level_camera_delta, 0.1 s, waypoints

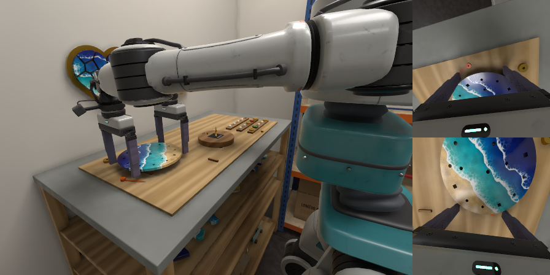R -139 299 726, 0 100 0, -78 0 63, 128. L -271 299 565, 0 100 0, -77 0 63, 128. Base. Camera 334, -1 35 94, 100 2 0

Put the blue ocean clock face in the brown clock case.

R500500500500500500471 L500500500501501500471 B500500500
